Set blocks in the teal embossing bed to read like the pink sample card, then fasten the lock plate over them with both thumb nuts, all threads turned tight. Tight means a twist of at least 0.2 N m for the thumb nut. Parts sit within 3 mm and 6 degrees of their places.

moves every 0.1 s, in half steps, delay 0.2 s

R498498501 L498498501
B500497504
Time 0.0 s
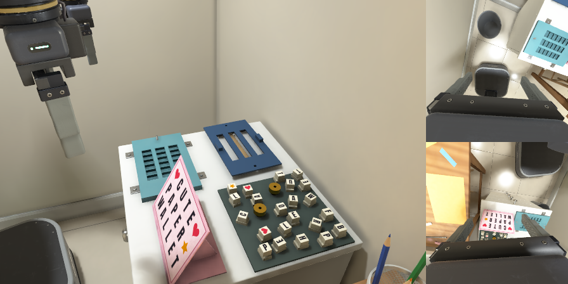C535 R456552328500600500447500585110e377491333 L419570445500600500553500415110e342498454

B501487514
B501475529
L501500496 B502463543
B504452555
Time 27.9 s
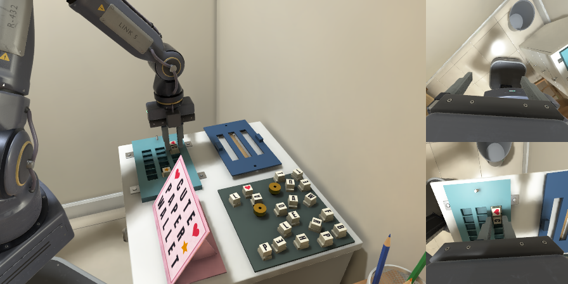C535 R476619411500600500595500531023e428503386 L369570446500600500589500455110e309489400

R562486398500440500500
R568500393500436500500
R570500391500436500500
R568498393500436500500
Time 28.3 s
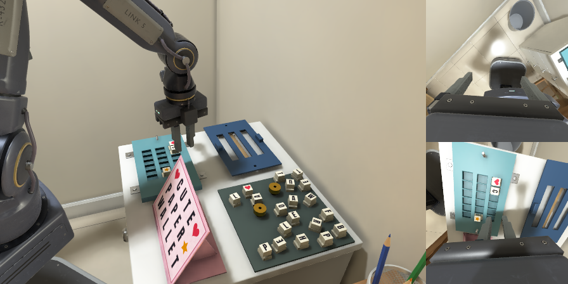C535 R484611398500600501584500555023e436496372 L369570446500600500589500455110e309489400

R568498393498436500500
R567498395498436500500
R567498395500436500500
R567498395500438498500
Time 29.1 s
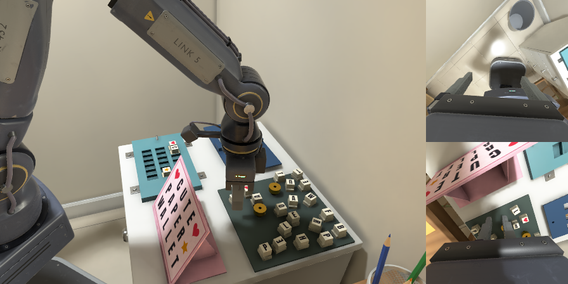C535 R515611350500600501500499600023e459498347 L369570446500600500589500455110e309489401

R527534456500474500500
R510530482500488498500
R501518494
R498506500
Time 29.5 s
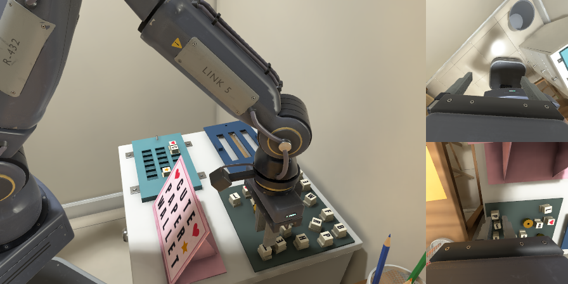C535 R525614335499600501469499595023e468504343 L369570446500600500589500455110e309489401

R498502500498500500500
R498498500
R498498500500500500500
hold
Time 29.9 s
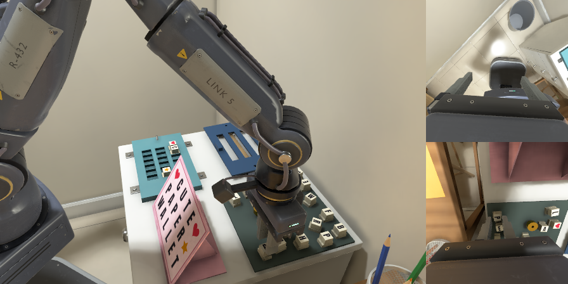C535 R526617334500600500465499594023e470505343 L369570446500600500589500455110e309489401

hold
R498508502
R498520502
R498526500
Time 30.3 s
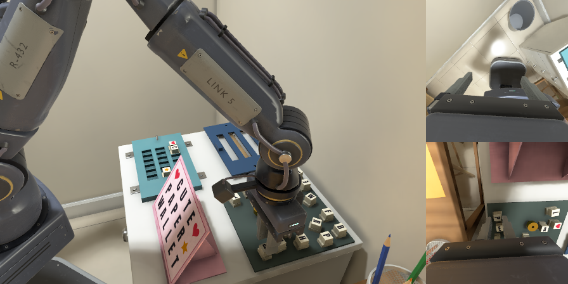C535 R526617334500600500465499594023e470505343 L369570446500600500589500455110e309489401

R498522498498502498490
R498512500
R498502500500500500500
R498498500
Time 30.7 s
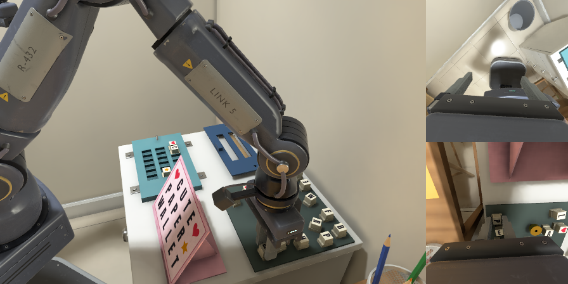C535 R526622334500600500466500594023e473507344 L369570446500600500589500455110e309489401

R498494500
R498478500500500500496
R495460505500504498500
R480444531500518498500
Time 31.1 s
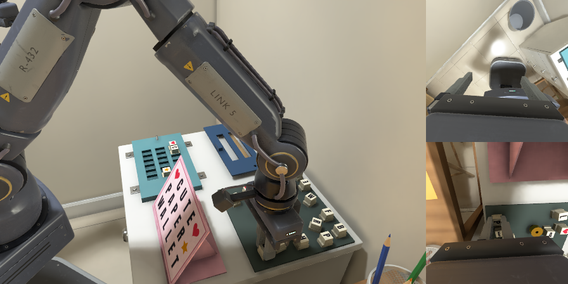C535 R526623334500600500466500594017e473507344 L369570446500600500589500455110e309489401

R460440561500534500500
R442458591500548500500e441464529
R431484605500556502500
R427498614500562502500
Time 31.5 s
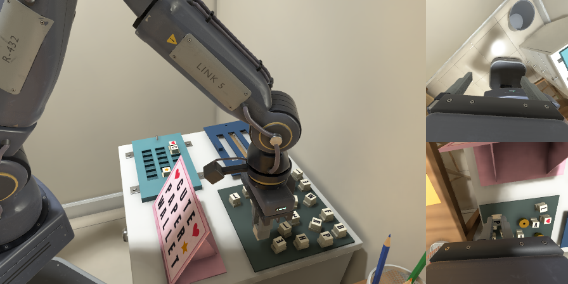C535 R522613341501600500478500598017e464501344 L369570446500600500589500455110e309489401

R428500610500562500500
R426498610500562500500
R421498613500564500500
R420498611500564500500
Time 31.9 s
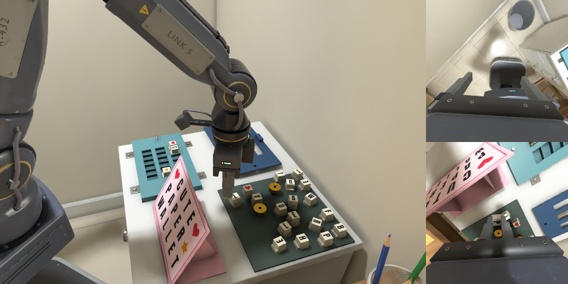C535 R508611364500600500521500598017e454496353 L369570446500600500589500455110e309489401

R417498604500562498500
R412498599502562500500
R408500598502564500500
R409500592500562500500
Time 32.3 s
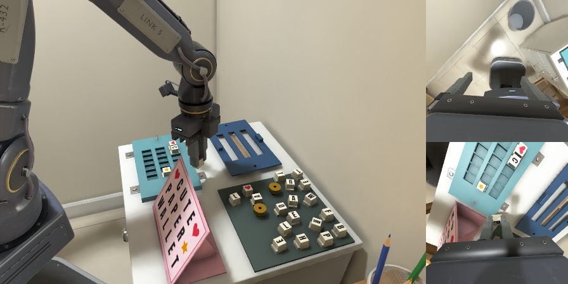C535 R491611387500600499562501578017e442495366 L369570446500600500589500455110e309489401

R410502588500560500500
R430514568502546500500
R455528544502530500500
R478528520
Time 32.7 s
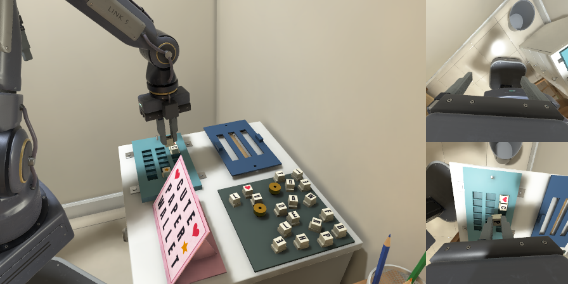C535 R474611405500600499588500548017e424497379 L369570446500600500589500455110e309489400

R493518505
hold
hold
hold
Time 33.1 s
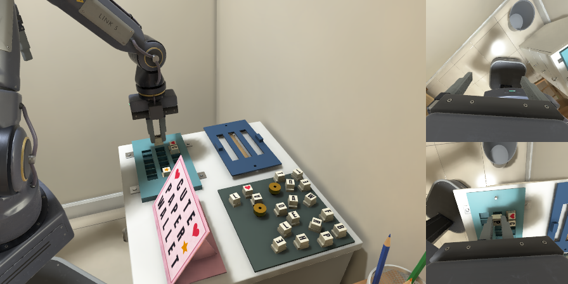C535 R465616413500600499595500530017e420501385 L369570446500600500589500455110e309489400

R500500498500502500500
hold
R500506498
R502512498
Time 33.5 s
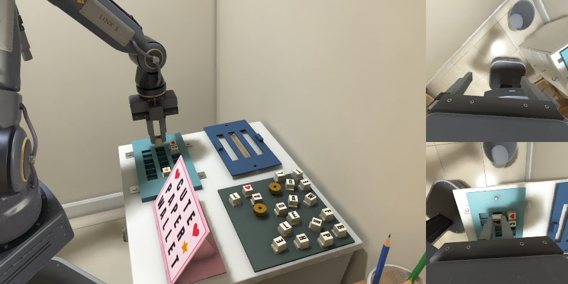C535 R465616413500600500595500530017e420501385 L369570446500600500589500455110e309489400

R503518496
R501520496
R498518498
R500514498
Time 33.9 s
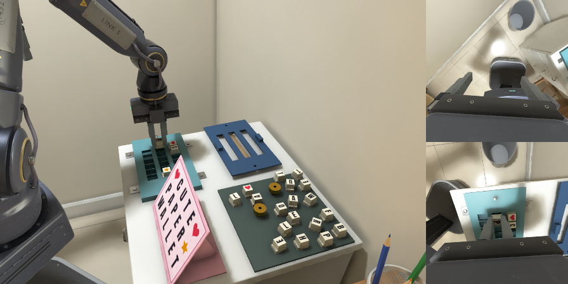C535 R466619413500600500596500530017e421502386 L369570446500600500589500455110e309489400

R500510500
R498506500500500500510
R498502498500500500506
hold
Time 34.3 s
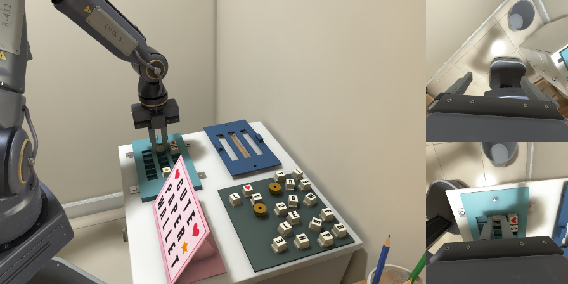C535 R466622413500600500596500530017e423504388 L369570446500600500589500455110e309489400

R500500498
R500496500
R500480498
R505462495502498498500e485484483
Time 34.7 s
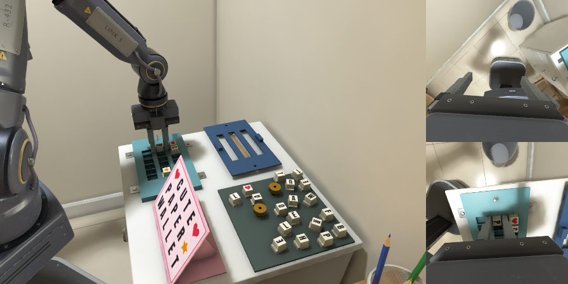C535 R466623413500600499596500530023e423504388 L369570446500600500589500455110e309489400

R526444483502490498500e498476467
R551440467500478500500
R583456449500466502500
R600484438500458500500
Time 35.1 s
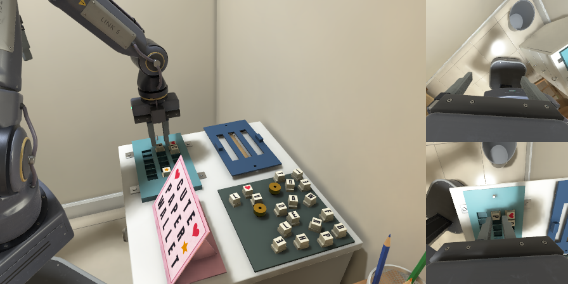C535 R466618413500600500595500531023e421500384 L369570446500600500589500455110e309489400

R607498433500456500500
R609500431498454500500
R607500431500454500500
R609498431500454500500
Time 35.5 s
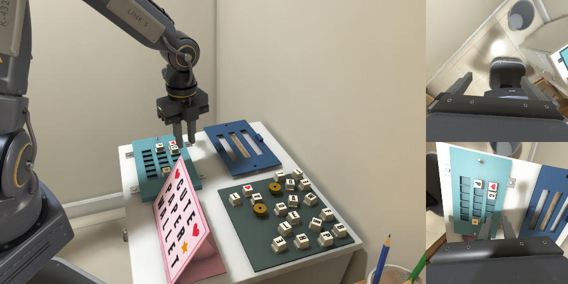C535 R488611400500600500582500558023e436498376 L369570446500600500589500455110e309489400

R607498433500456500500
R607498433500456498500
R607500433500454498500
R607498433500454500500
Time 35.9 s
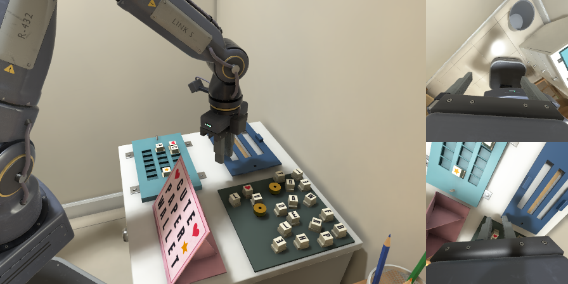C535 R511611386499600500558500581023e453502369 L369570446500600500589500455110e309489400

R609498431500454500500
R600502436500458498500
R572518453500470498500
R544534472500482500500
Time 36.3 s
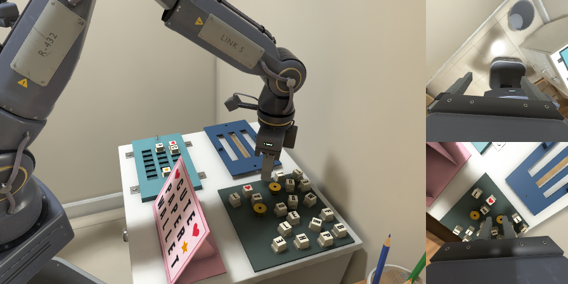C535 R534610371499600500528500596023e469509363 L369570446500600500589500455110e309489400

R518532489500490500500
R505518495
R498506500
hold
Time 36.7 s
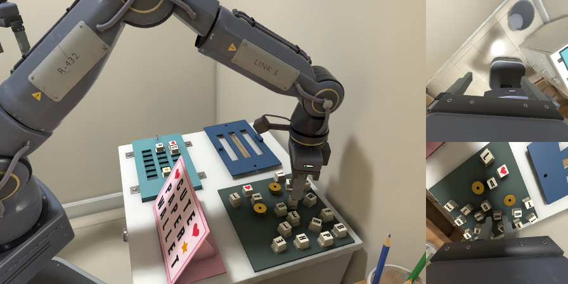C535 R545616365499600500512501599023e478518361 L369570446500600500589500455110e309489400

hold
hold
hold
R496508499
R496518501502502498500
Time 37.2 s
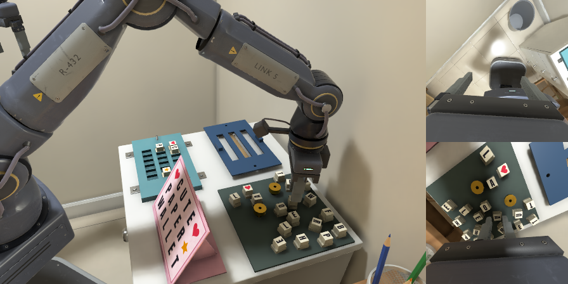C535 R545617365500600500512500599023e478518361 L369570446500600500589500455110e309489400

R496524501
R498522502500500498490
hold
R498502500
